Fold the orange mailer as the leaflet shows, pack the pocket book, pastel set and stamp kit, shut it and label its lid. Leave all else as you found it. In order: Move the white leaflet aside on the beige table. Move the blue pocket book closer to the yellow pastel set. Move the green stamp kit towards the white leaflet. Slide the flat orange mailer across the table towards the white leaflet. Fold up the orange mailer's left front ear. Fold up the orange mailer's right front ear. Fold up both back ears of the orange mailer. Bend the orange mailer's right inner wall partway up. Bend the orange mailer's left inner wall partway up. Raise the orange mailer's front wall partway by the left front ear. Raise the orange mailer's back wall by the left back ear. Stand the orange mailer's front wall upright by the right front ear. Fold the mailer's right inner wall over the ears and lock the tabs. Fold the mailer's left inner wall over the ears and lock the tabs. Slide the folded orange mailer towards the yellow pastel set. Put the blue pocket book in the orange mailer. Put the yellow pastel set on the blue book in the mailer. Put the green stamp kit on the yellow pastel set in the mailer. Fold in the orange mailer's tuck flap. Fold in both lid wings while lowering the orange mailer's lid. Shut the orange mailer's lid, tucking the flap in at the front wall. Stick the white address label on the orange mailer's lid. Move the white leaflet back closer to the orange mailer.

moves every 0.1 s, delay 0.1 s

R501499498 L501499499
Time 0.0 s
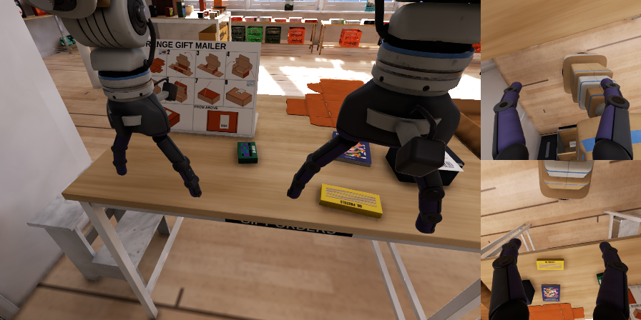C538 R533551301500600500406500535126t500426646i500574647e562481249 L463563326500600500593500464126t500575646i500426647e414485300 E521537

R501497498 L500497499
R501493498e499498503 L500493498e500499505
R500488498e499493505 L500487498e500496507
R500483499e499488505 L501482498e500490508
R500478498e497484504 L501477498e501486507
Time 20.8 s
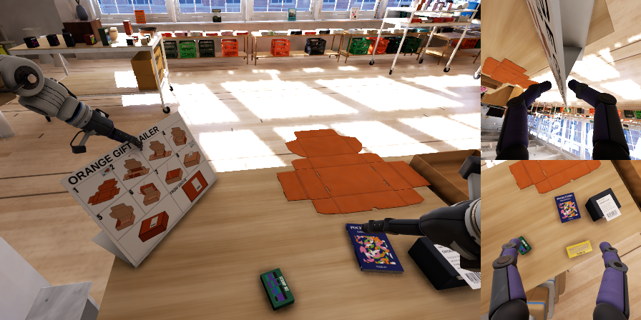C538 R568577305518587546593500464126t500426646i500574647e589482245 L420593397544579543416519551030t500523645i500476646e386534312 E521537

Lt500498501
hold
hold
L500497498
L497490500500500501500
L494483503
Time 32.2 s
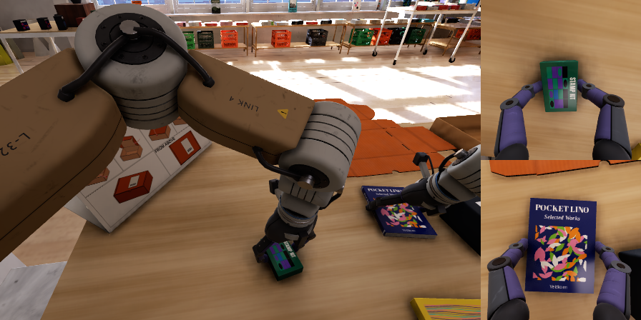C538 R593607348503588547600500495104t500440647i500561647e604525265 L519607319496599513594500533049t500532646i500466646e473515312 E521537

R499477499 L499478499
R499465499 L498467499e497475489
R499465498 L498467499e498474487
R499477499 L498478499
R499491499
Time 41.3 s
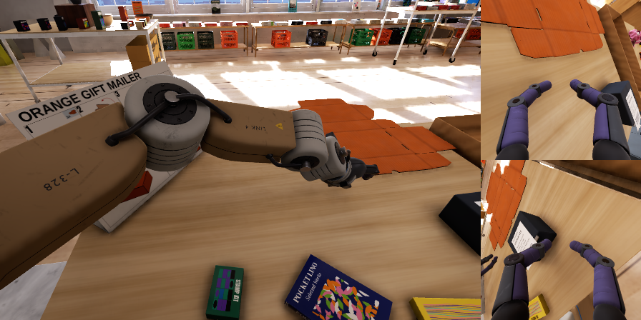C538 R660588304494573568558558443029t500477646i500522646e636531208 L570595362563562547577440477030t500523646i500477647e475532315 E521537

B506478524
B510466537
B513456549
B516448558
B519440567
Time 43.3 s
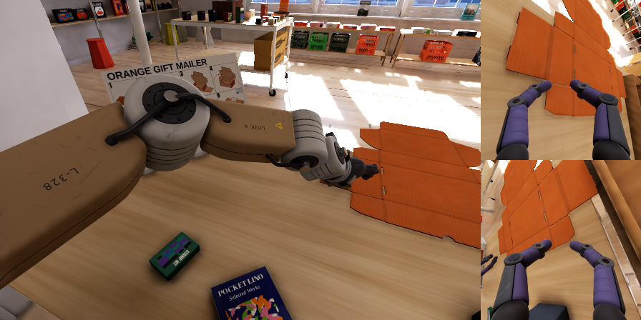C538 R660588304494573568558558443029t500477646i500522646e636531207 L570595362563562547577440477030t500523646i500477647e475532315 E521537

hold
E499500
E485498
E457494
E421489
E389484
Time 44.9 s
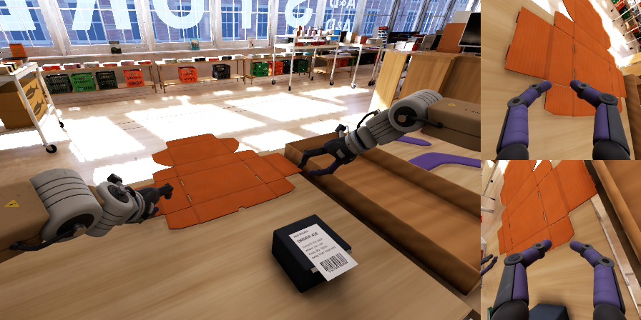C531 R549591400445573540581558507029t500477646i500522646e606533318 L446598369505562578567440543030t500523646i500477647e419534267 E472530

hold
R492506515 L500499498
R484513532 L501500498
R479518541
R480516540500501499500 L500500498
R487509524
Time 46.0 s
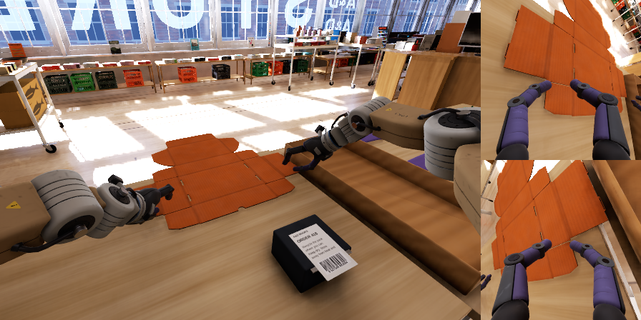C531 R541598418445574540582557506029t500477646i500522646e583536331 L447598369505562578568440543030t500523646i500477647e419534267 E472530

R495509495 L501510497
R493520492 L503521496
R494522492 L503522497
R496516494 L502516499
R498507496 L501508499
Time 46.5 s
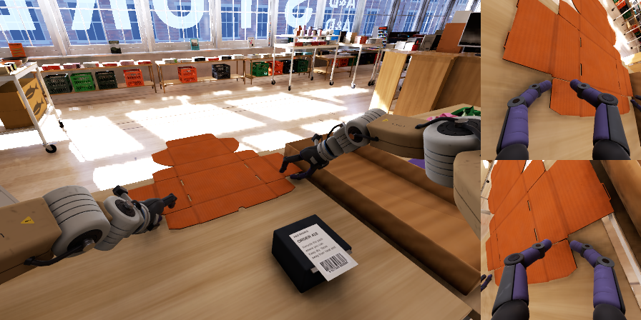C531 R539606416446574540582557506029t500477646i500522646e584539331 L448606369505562578568440543030t500523646i500477647e420539267 E472530

hold
hold
R499499498i500503501 L500500498500500499500i500497501
Ri500504502 Li500496501
hold
Ri500505502 L501500498i500495501
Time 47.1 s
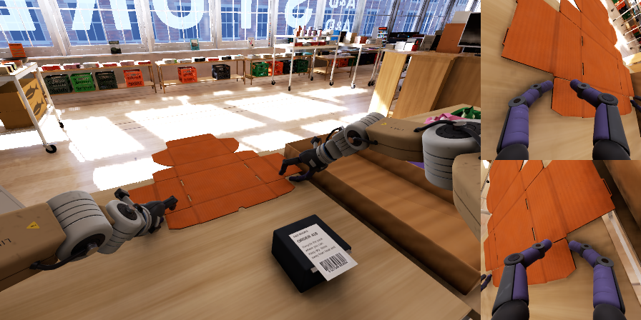C531 R539607416446574540582557506027t500477646i500520646e585541331 L448607369506562578567440543027t500523646i500480646e421541268 E472530

R497499497 L504499499
R494498496i500506502 L507498501i500494501
R493498495 L509498502e511507502
R493497494i500506501 L507498501e508510502
R490498490 L500499495499499499500
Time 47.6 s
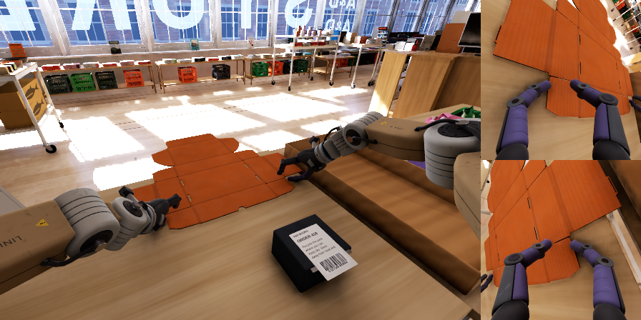C531 R537607415446574540582557506030t500477646i500523647e585540331 L450606370505562578567440543031t500523646i500476646e423541268 E472530

R485499486498499500500 L492500489498499498500i500499501
R478501480496499500500 L483500483496499497500i500499501
R473501477496499499500i500499500 L478500480495498496500i500500501
R470501474496500499500i500497500 L475499478494498496500
R469501473495500499500i500496500 L474499477494498496500i500500501
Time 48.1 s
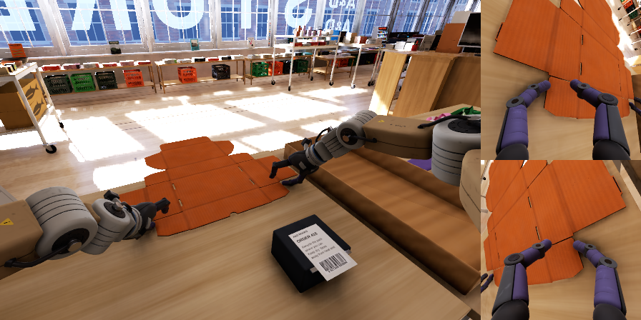C531 R529606409447576538583555505035t500477646i500528647e586538330 L443607364505566575564440549031t500523646i500475647e415540266 E472530

R470501473495499500500i500495500 L474500476494498496500
R470501474495499500500i500494500 L474500476494498496500i500501501
R469501473495499500500 L474500475494498496500i500502500
R470500473495499499500i500493500 L475500476494498496500
R471500470495498499500i500493500 L477500473494498496500
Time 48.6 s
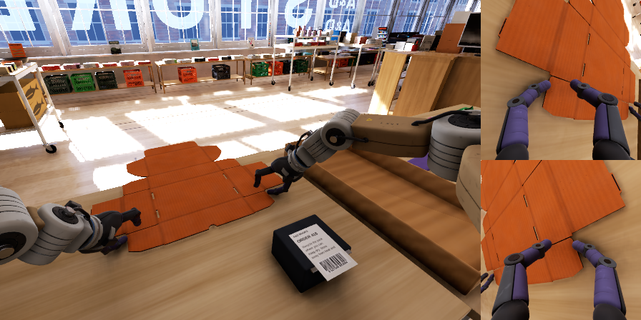C531 R515607397449580533584554501033t500477647i500526647e585537331 L429607353506573568559442557031t500523646i500476647e401535260 E472530

R473500469496498499500 L479499471494498496500i500502500
R475500469496499500500i500492499 L481499470495498497500
R474500469495499500500i500492499 L481499470495498496500
R475500469495499499500i500492499 L482500471494498496500i500503499
R475500469496498499500i500491499e486495504 L482500471494498496500e483494482
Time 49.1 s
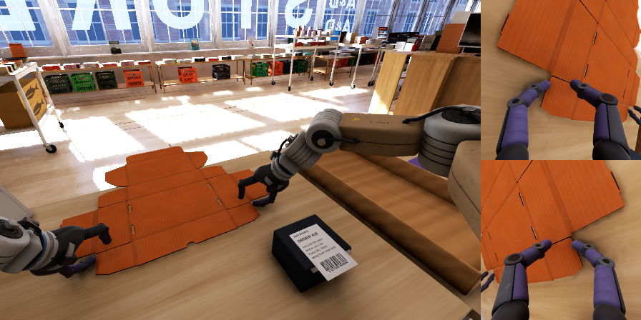C531 R504607383451583527586551498032t500477647i500525647e582535332 L418607338507579561553445564032t500523646i500475647e389532251 E472530

R475500468496498499500i500491498 L482500470494498496500i500504499e484493482
R476500468496498500500i500491498 L483499470495498496500
R478500466496498500500i500491498 L486499468495498496500
R483500465496498500500 L490500466496499497500i500506499
R485499465i500491498 L493500465498499498500
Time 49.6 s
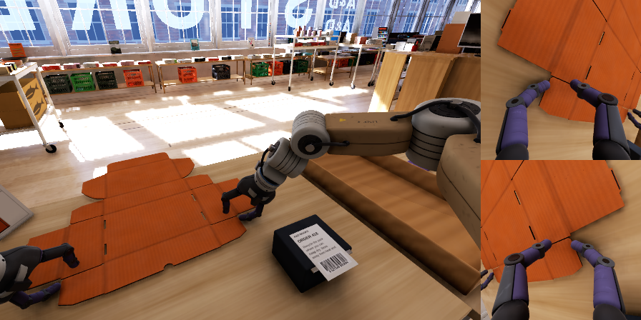C531 R494607368453585521587549498031t500477647i500524647e577533333 L408607323508584554548449572032t500523646i500474647e380528240 E472530

R486499465i500490498 L494500465i500507499
R488499465499499501500i500490497 L496499465
R491499464 L499499465500500498500i500507499
R496499463 L503499466i500508499
R500499464i500489497 L506500467
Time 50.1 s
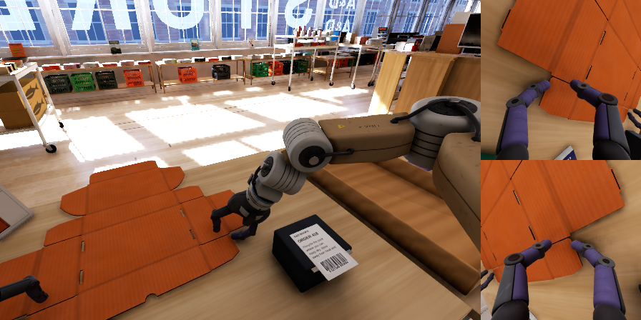C531 R490607352453586520587549498031t500477647i500525647e576532333 L405607306508584553547450573032t500523646i500475647e372528227 E472530

R501499469 L507500472
R501499476 L507500479i500509498
R499499486i500488497 L506499488
R498499493 Li500509498
hold
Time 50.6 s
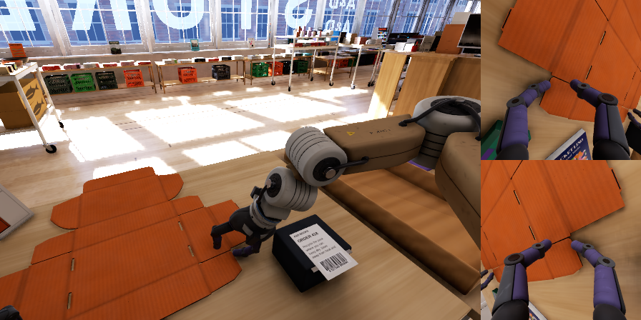C531 R491607342453586520587549498031t500477647i500524647e577532333 L406607295508584553547450573031t500523646i500475647e368528218 E472530

Li500510498
Ri500487497 E502501
L504499500 E518507
Li500511498 E548518
E582530
Ri500487496 E608540
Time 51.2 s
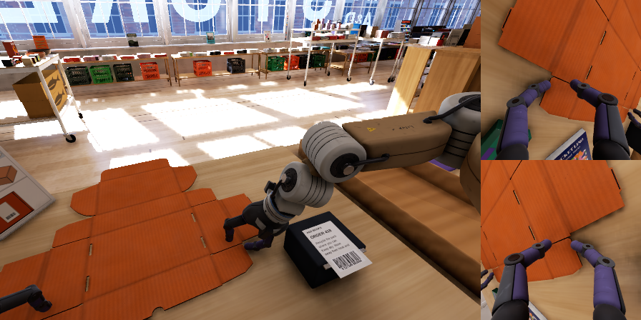C533 R502606342455586524587549490031t500477647i500524647e586531325 L413606304513585552554450568031t500523646i500476647e368527231 E477532

Li500511497 E616543
Ri500486496 E603539
Li500511497 E572527
hold
Li500511497
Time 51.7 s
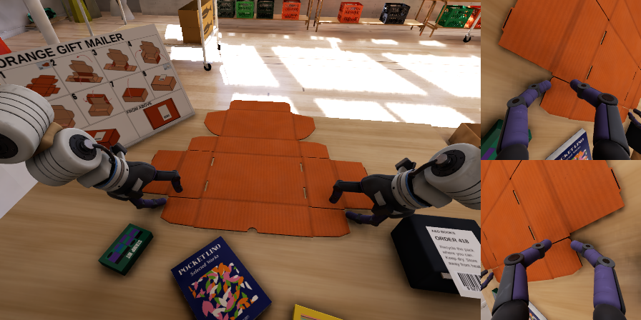C544 R557603328473586543571548448030t500477647i500524647e622528272 L460603339537585538580450533031t500523646i500476647e385524297 E507543

hold
Ri500486496 Li500512497
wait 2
R494498498i500485496
R492499497
L504499497
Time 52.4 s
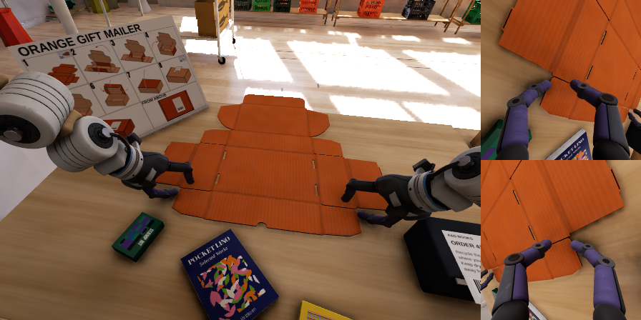C544 R560603326474586544569548446031t500477647i500524647e623527268 L464603340538585537581450530030t500523646i500476647e387523301 E509544

R493498499 L504498497
R493494499 L505495497i500513496
R493490500i500484496 L505490498e503493500
R493485500e496491502 L506485498
R492482500i500483495e495487502 L508482497i500516496
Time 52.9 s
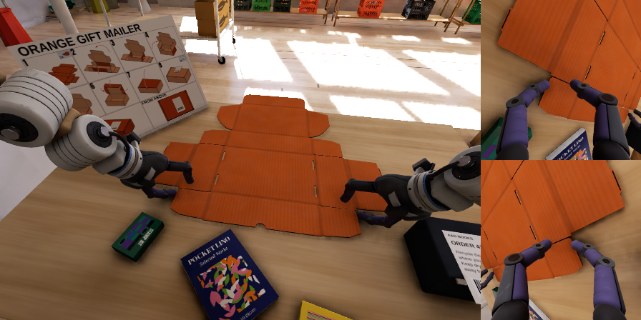C544 R559601325474586544569548446032t500477647i500525647e623526268 L464601340538585537582450530033t500523646i500473647e387522301 E509544

R490480500i500482495 L511480497i500517495
R488481501 L512480497i500519495
R490487501i500482494 L511486497
Li500520495
Ri500484495 Li500519495
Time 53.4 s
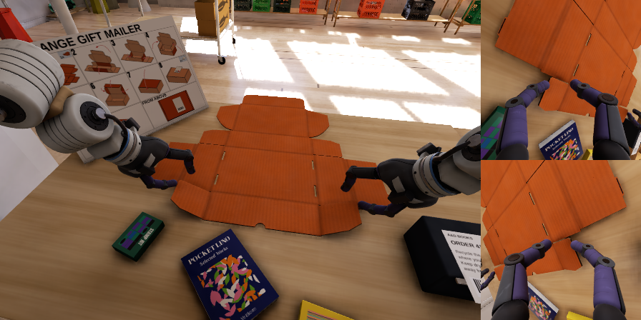C544 R557593326474586544569548446029t500477647i500523646e621520269 L466593340538585537582451530032t500523646i500475646e389516301 E509544

Ri500492498 L502500500500500499500i500503500
R499498498i500508503 Li500490503
Ri500514505 Li500487504
Ri500514504 L500497498i500490503
L500497498i500494501
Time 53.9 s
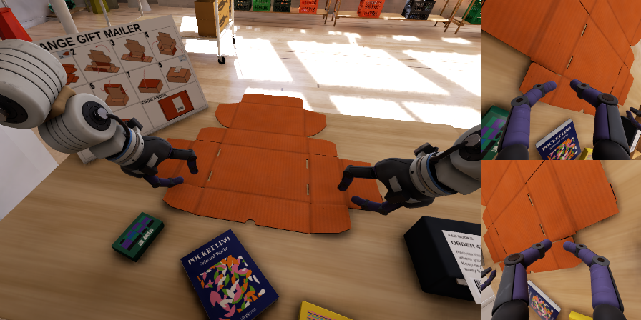C544 R555593326473586544568549446021t500477647i500514644e620520269 L467593339539584537581449529024t500523646i500483645e390517301 E509544

hold
hold
L500498499
hold
R501498498500501500500 L492500501
R503498496500502500500 L476502506500502500500
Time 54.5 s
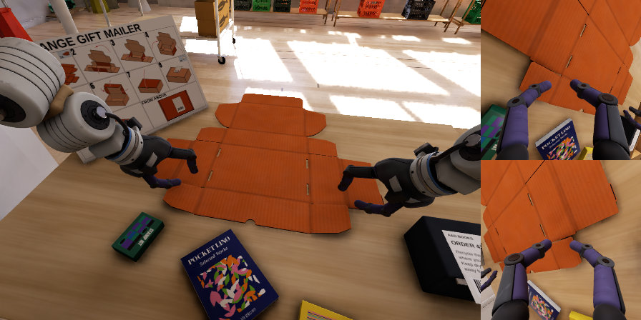C544 R556593326473586544568549446029t500477647i500522646e620520269 L467592339539584537581449529030t500523646i500477646e390516301 E509544

R504501494500503500500 L466506509
R502507495 L469512508500502500500
R500513497500501499500 L482517504
R498518499 L495519502500501500500
R496516499 L504516499
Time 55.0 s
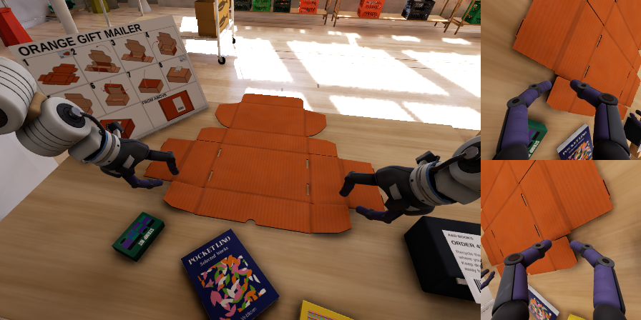C544 R557597324475586545567549444029t500477647i500522646e621522269 L455598343540584535582449527030t500523646i500477646e380523295 E509544

R494508500 L507508498
R493501500 L508500497
R492498500 L508498497
R493498500 L507498497
hold
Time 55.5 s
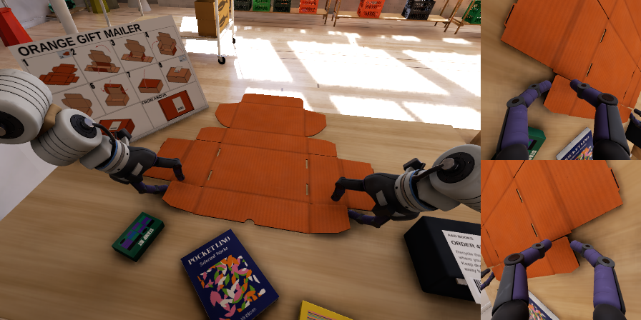C544 R553600325475586545567549444031t500477647i500524647e619524272 L458602342540584535582449527031t500523646i500475647e382525297 E509544

R500499500 L505499497i500503500
R505499499i500496500 L508499496500499500500
R509499499500499501500i500495500 L512498495i500506500
R511499500i500494499 L514498494500499499500i500507499e512495508
R509497500501499501500i500493499 L512497495500499499500i500508499
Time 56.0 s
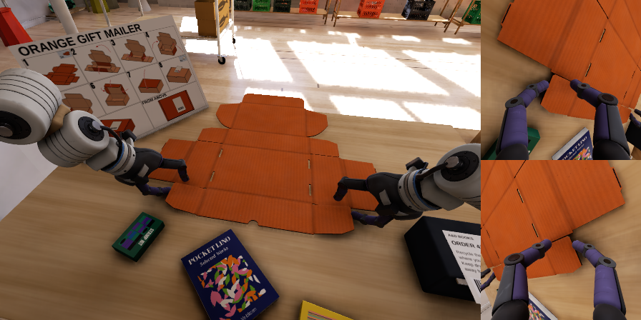C544 R556600325475586544567549444033t500477647i500527647e621525270 L462602341540584536582450528034t500523646i500472647e385523300 E509544

R504495500 L508492496i500509499
R499492500i500492499 L506487498i500510498
R496490500 L506485498i500510498
R494488500i500492498 L506484498i500510498
R494485500 L506483498
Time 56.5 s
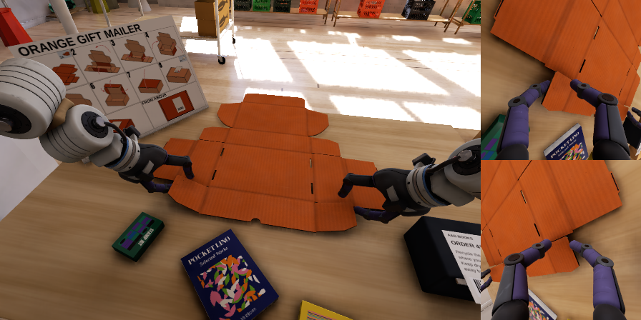C544 R557597326474585545567549445028t500477647i500521647e621524269 L464598340540584536581449529027t500523646i500480646e387521300 E509544

R494485499i500498499 L506485498
L504491498i500501500
Ri500501500
Li500499500
Ri500502500 Li500499500
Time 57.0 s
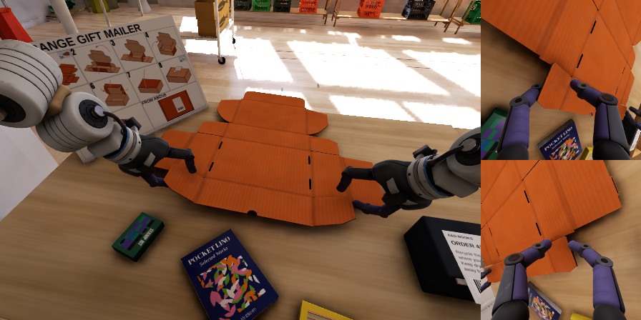C544 R555593326474585545567550445027t500477647i500520646e620521270 L466593340540584536581449529025t500523646i500481646e388517300 E509544

Ri500502501 Li500498500
Li500498500
R501499499 L500499500i500498500
Ri500501500 L500500500i500498500
R501499499
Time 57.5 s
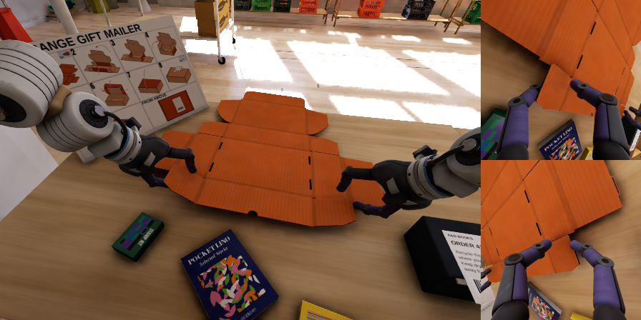C544 R555593326474585545567550445029t500477647i500523647e620521270 L466593340540584536581449529029t500523646i500478646e388518300 E509544

Li500499500
hold
R500497499
R501487499500499500500
R500477500500497499500
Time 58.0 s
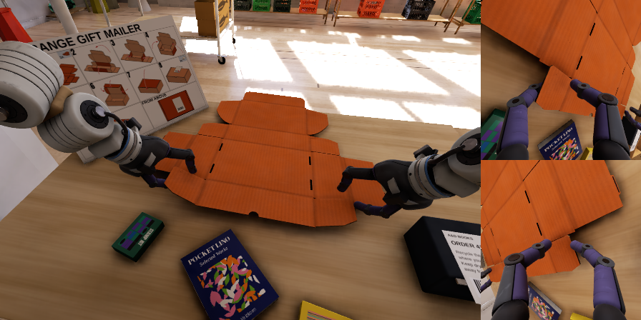C544 R555593326474585545567549445030t500477647i500523647e620521270 L466594340540584536581449529030t500523646i500477646e388518300 E509544

R486482511500487493500
R468495524501475487500e460485531
R456505531503469484500
R454506532505467484500i500498500
R454505530507466484500i500497500
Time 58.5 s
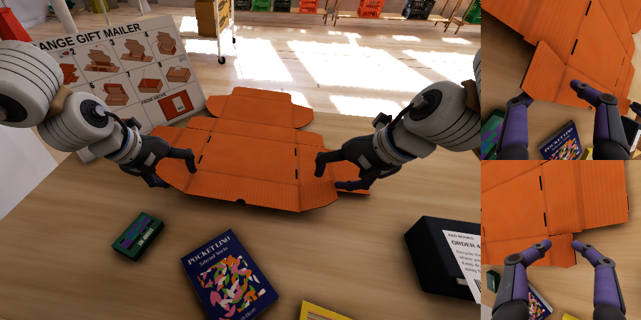C544 R543589335475589538590536474032t500477647i500525647e607514278 L466593340540584536581449529031t500523646i500476647e388518300 E509544

R456505530510466485500
R457506530512467488500 Li500501500
R456507531514466489500i500500499
R458506530515467491500i500501500
R462506527515470493500i500501500
